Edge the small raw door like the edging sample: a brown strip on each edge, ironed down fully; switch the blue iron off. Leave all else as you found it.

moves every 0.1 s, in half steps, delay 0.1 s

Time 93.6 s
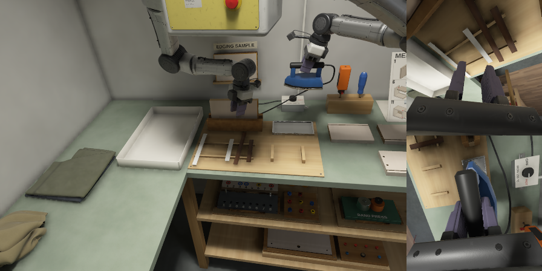C535 R586620521467594508522500597025e641570446 L515654500484599497559507420028e453602543

L496576452507438486500e460524427
L496578454509438484500e464520426
L497576456509440486500
L498564462506450489500
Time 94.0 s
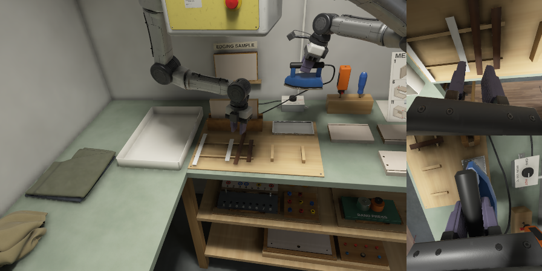C535 R586620521467594508522500597025e641571446 L514670490495600498589504454028e446607527

L500546473504464491500
L499526488503478493500
L499510496
hold
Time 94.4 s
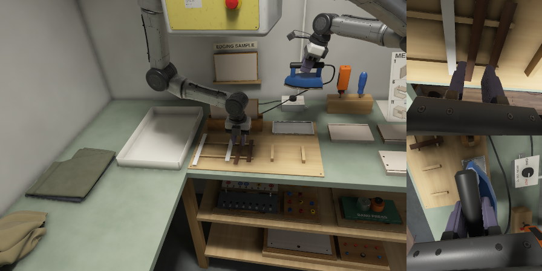C535 R586620521467594508522500597025e641570446 L514676486500600500596500471028e443608520

hold
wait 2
L500510500
L498522500
L496538501
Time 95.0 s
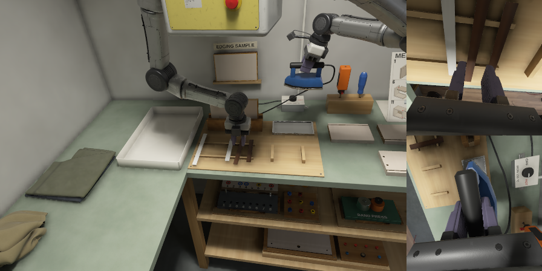C535 R586620521467594508522500597025e641570446 L514677486500600500596500470028e444608520

L496548501e511502496
L498548500e513502495
L500540502e513502495
L500526500e509502494
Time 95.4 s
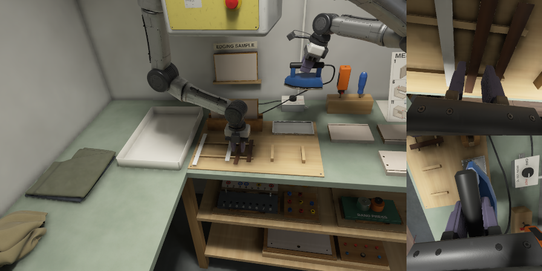C535 R586620521467594508522500597025e641570446 L513687486500600500596500470028e446608519

L500514500e505502497
hold
hold
hold
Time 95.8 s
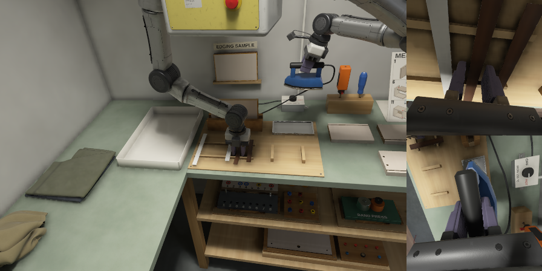C535 R586620521467594508522500597025e641570446 L513689486500600500596500470028e447608518

hold
L500500502500500500472
hold
hold
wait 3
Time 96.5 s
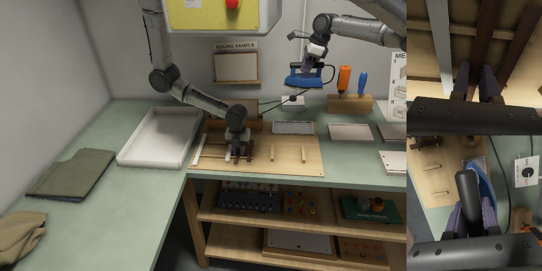C535 R586620521467594508522500597025e641570446 L513689486500600500596500470017e447608518

hold
L500492500
L500478500
L498460502502506500500
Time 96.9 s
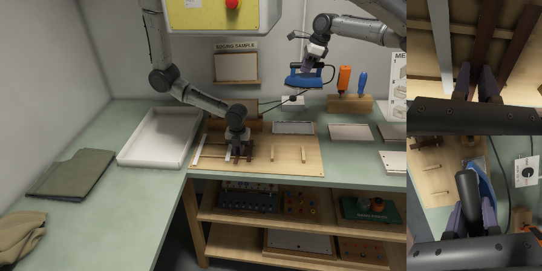C535 R586620521467594508522500597025e641570446 L513687486500600500596500470017e446608519

L495444507502516500500
L491430514500534500500e484488548
L484424522500550500500e488484566
L482420528500560500500e491480573
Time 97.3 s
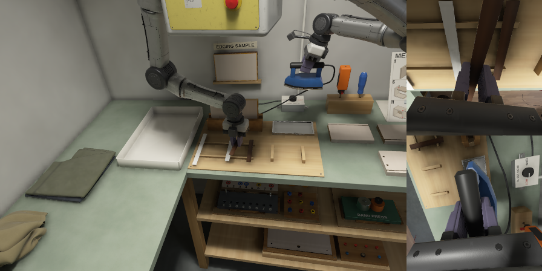C535 R586620521467594508522500597025e641570446 L511674489501600500587500450017e442606527

L479420527500564502500e495476573
L480422529500564502500e500474576
L481424535500566502500
L481436553500566502500
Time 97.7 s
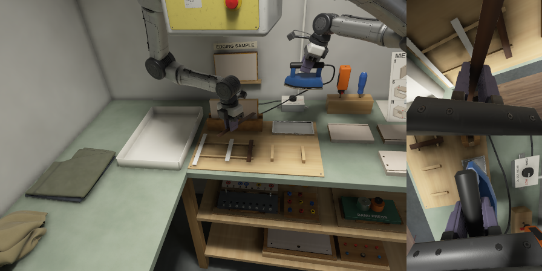C535 R586620521467594508522500597025e641571446 L507658495500600500556500417017e442601543

L481448572500566502500
L483464594500564500500
L484474608500564500500e489424603
L483480612500562500500e488418597
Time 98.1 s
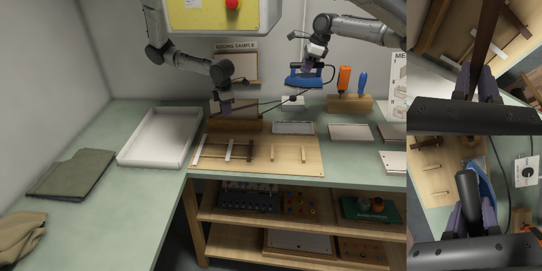C535 R586620521467594508522500597025e641571446 L503649512500600500513500401017e440589562

L484480606500558502500
L488484578498544502500
L493488553500530500500
L497496525500514500500
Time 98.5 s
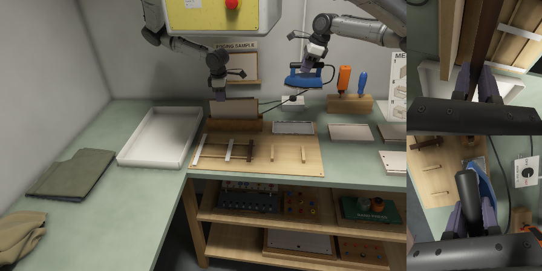C535 R586620521467594508522500597025e641571446 L500646530500600500480500402017e437575575

hold
L502500500500500500500
hold
L500500500
hold
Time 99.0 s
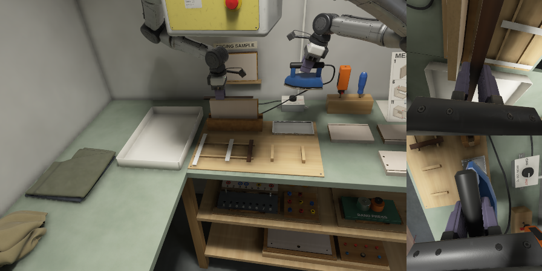C535 R586620521467594508522500597025e641571446 L500646531500600500478500402017e437575575

hold
hold
L500500500
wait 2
L506504509
L514510519
L526518533
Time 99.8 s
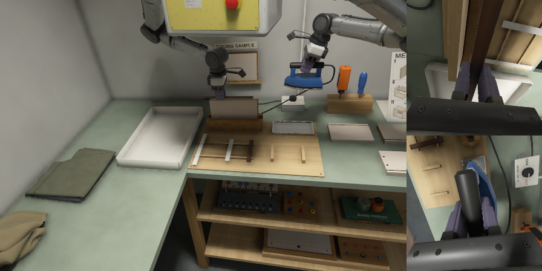C535 R586620521467594508522500597025e641571446 L501647532500600500478500402017e437574576

L529524541
L524526534
L515522521
L506518509
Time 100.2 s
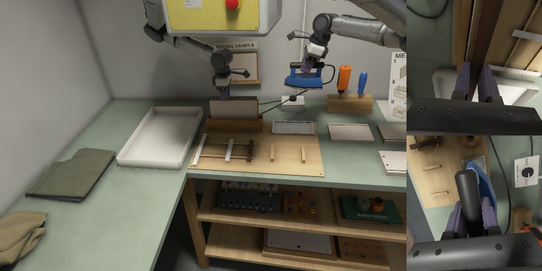C535 R586620521467594508522500597025e641571446 L506651539500600500478500402017e440575576

L503512503
L500506502
hold
hold
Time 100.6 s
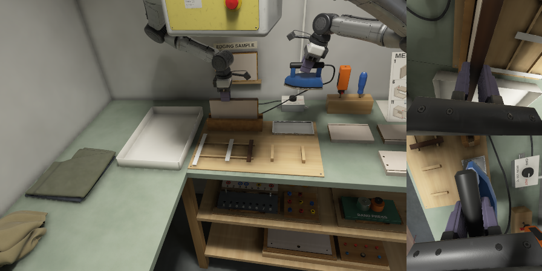C535 R586620521467594508522500597025e641571446 L506653539500600500478500402017e441575576

hold
L500500500500500500517
hold
hold
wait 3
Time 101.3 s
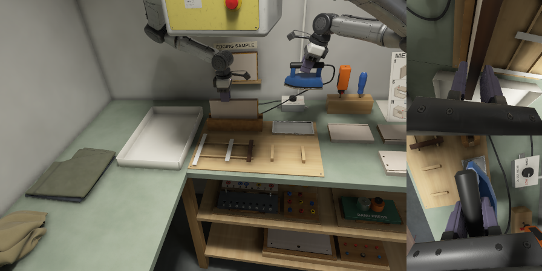C535 R586620521467594508522500597025e641571446 L506653539500600500478500402033e441575576

hold
hold
R494500501 L500494500
R484506503 L500484498500500498500
R465514509 L487476488496504491500e477482505
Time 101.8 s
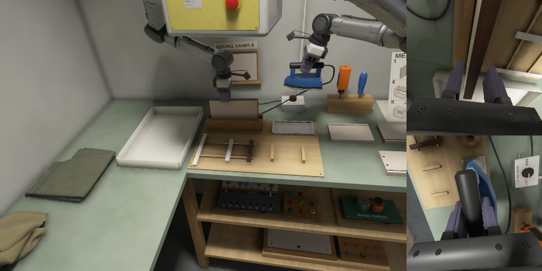C535 R584621521467594508522500597025e641572447 L506652539500600500478500402034e440575576

R444524514 L470470474491510477500
R426532518 L448468458486514464500
R422536517 L430472439482518453500
R434528516 L423476428480522445500
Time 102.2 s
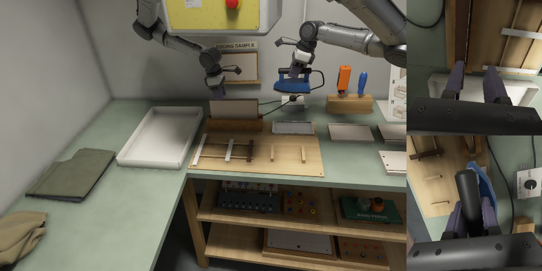C535 R571627524467594508522500597025e633582453 L497646531522597490469498405034e422568573

R453520512 L423476428479522441500
R475510507 L434478438481520449500
L452482455486514464500
L472490473493508479500
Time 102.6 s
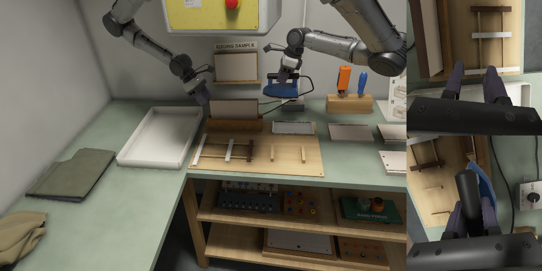C535 R564631526467594508522500597025e628586456 L483641518551582474455499410034e400559564

L490496490498504490500
L498500498
hold
hold
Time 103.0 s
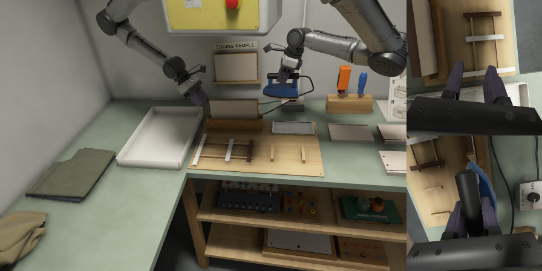C535 R564631526467594508522500597025e628586456 L481641517554579472454500411034e397558562

R500496500
hold
L502500502
hold
L502500502
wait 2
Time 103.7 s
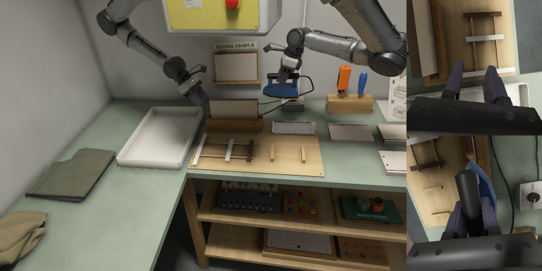C535 R564631526467594508522500597025e628586456 L482641517554579472454500411034e398558563

R482496504
R459496511498500500500
R424496518
R399498524496500501500
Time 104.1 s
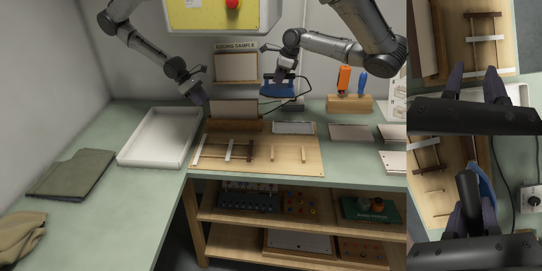C535 R556631528467594507523501597025e623590461 L482641517554579472454500411034e398558563

R381498525496500501500
R379498528496500501500
R393502525497500503500
R412506521497500503500
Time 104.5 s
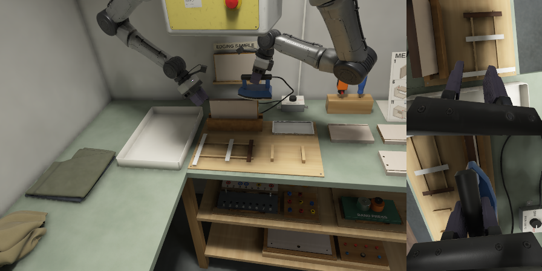C535 R532632533466594504523504597025e605599474 L482641517554579472454500411034e398558563

R445514512
R473518506
R492516502
R498510500
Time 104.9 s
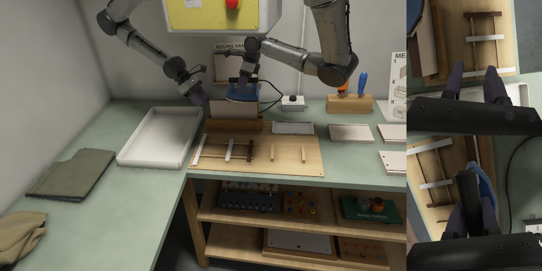C535 R524635535466594503523505597025e599601477 L482641517554579472454500411034e398558563

hold
R502504500
hold
hold
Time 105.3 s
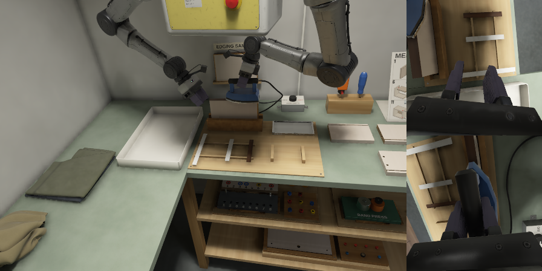C535 R524635535466594503523506597025e598601477 L482641517554579472454500411034e398558563

hold
L500500500
hold
hold
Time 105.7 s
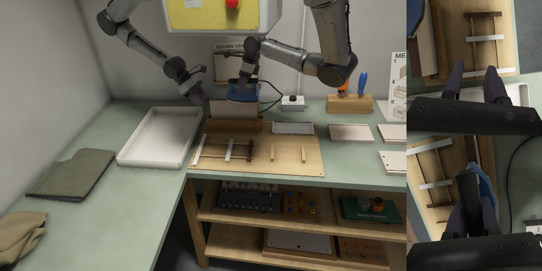C535 R524635535466594503523506597025e598601477 L482641517554579472454500411034e398558563

hold
hold
hold
R498504500
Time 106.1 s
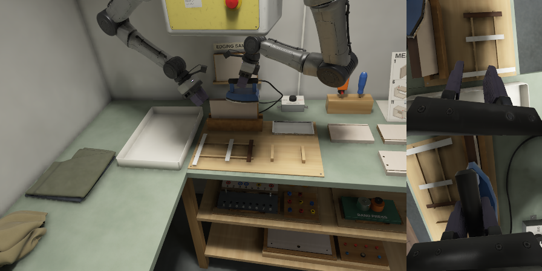C535 R524635535465594503523506597025e598601477 L482641517554579472454500411034e398558563

R490504502
R478504505
R467504507
R457504509
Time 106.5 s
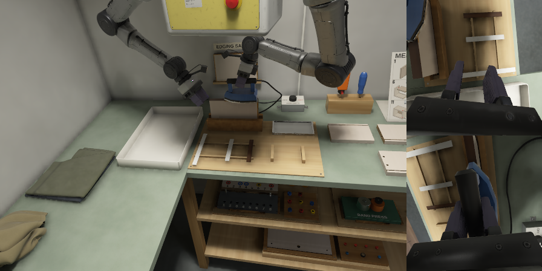C535 R520635536466594503523505597025e595602479 L482641517554579472454500411034e398558563

R453504510
R451504508
R451504508
R453504508e456508514
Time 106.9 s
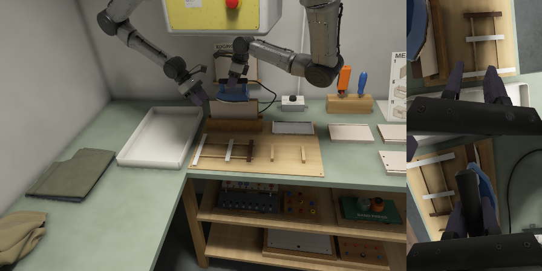C535 R511635538466594503523505597025e587603483 L482641517554579472454500411034e398558563

R459504509
R466504505
R480504502
R490504500
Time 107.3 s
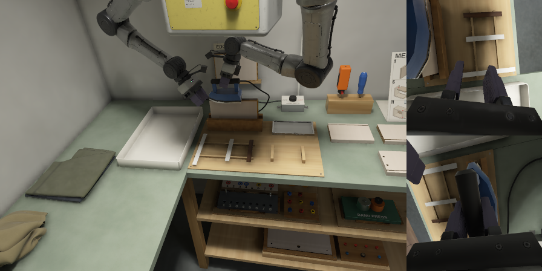C535 R504636540466594503523505597025e581604485 L482641517554579472454500411034e398558563

hold
hold
hold
hold
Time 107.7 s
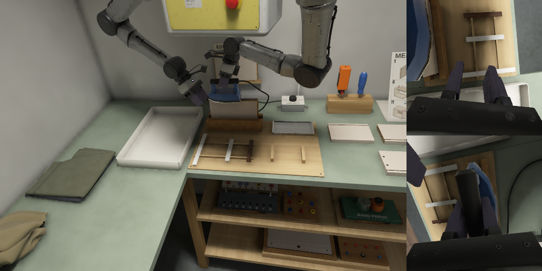C535 R504636540466594503523505597025e581604485 L482641517554579472454500411034e398558563

hold
hold
hold
hold
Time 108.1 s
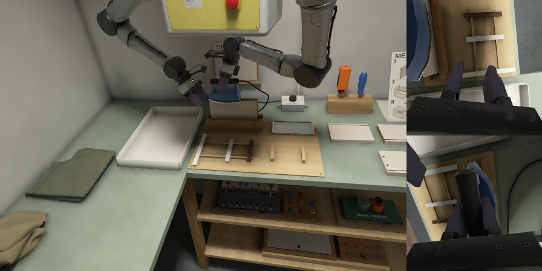C535 R504636540466594503523505597025e581604485 L482641517554579472454500411034e398558563

hold
R498502498
R500496498
R500486498
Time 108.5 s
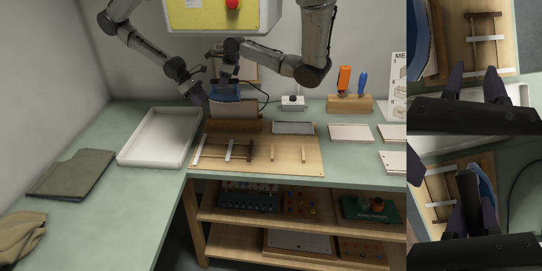C535 R504635539466594503523505597025e581604485 L482641517554579472454500411034e398558563

R504468499
R508452500
R510456500
R508468500
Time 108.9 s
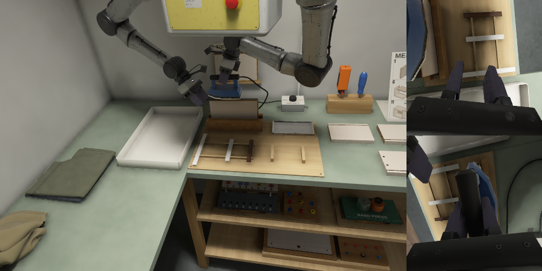C535 R505628539466594503523505597025e582603487 L482641517554579472454500411034e398558563

R504482501
hold
hold
hold
R518496496 L497512515497496495500
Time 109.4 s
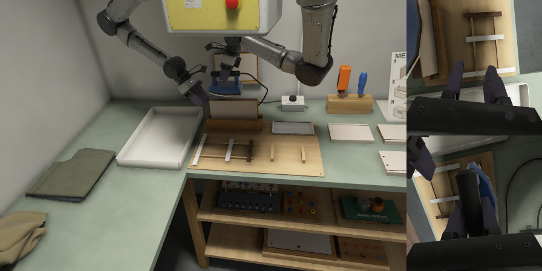C535 R506627539466594503523505597025e583603487 L482641517554579472454500411034e398558563

R539496492 L492526530495490487500
R572498485502500500500 L489546555491484477500
R596498480 L485560573487480470500
R615498475503498497500 L488562586489478466500
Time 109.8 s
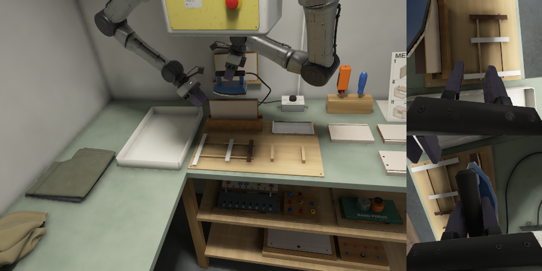C535 R516627537465594504523504597025e594602481 L480648525565571473461501408034e395559559

R621496474 L498554584489478466500
R621498474504500499500 L519540572490480473500
R621498474 L543528556494486481500
R621496474504500499500e585458431 L557526529496492489500
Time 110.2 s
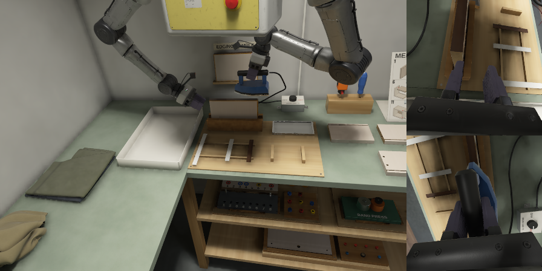C535 R540627531466594506522502597025e614595469 L481658541582553479475500403034e398567554

R621494474 L559530508499496494500
R619486473502500498500 L556530492
R619476473 L547526490
R611466476 L534518495
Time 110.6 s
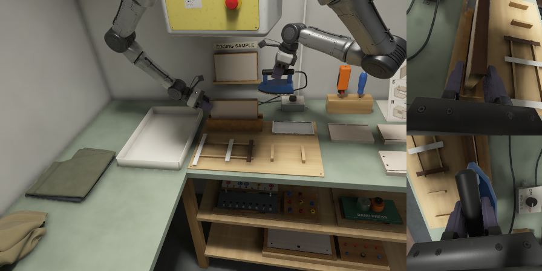C535 R565625526466594507522501598025e631584455 L493664542585550480478500403034e405576554

R604462478 L518512496
R578466483502500500500 L506506499
R553476489
R523488495
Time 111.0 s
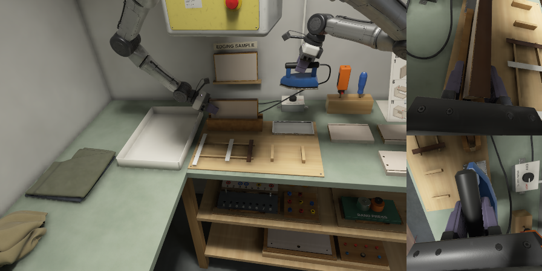C535 R584618521466594508522500598025e641571447 L496666542585550481478500403034e407578553

hold
hold
hold
R502496502
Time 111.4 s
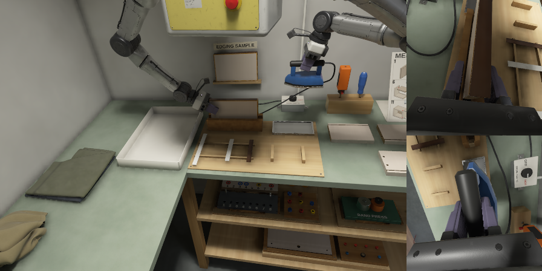C535 R586618521466594508522500598025e641571446 L496666542585550481478500403034e407578553

R504496501
hold
R502496502
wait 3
L502500500500500500466
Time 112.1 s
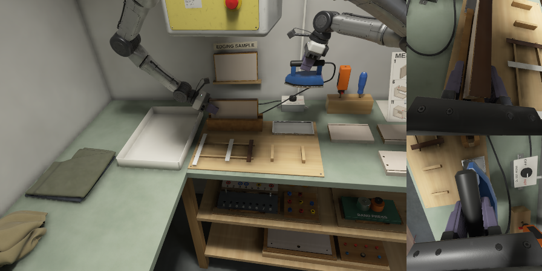C535 R586618521466594508522500598025e641571446 L496666542584550481478500403034e407578553

hold
hold
hold
hold
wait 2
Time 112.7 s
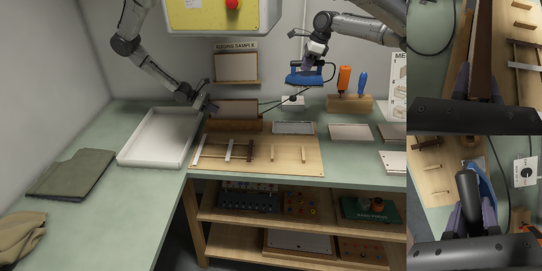C535 R586618521466594508522500598025e641571446 L496666542584550481478500403018e407578553

hold
L502496500500500502500
L506486499502500508500
L512472499504500518500
